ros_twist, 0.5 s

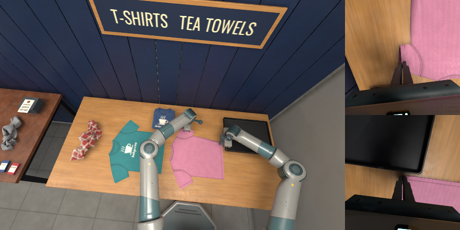R 696 -151 821, 5 0 -100, -100 -1 -5, 4. L 772 126 830, 5 0 -100, -100 -2 -5, 5. Base. Camera 277 214 1970, 47 2 -88, 11 -99 4

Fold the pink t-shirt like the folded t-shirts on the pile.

right_twist: {linear: {x: -0.021, y: 0.000, z: 0.038}, angular: {x: 0.00, y: -0.24, z: 0.00}}
right_gripper: {position: 0.000}
left_twist: {linear: {x: -0.076, y: -0.001, z: 0.089}, angular: {x: 0.00, y: -0.23, z: 0.00}}
left_gripper: {position: 0.006}
cmd_vel: {linear: {x: 0.000, y: 0.000}, angular: {z: 0.000}}
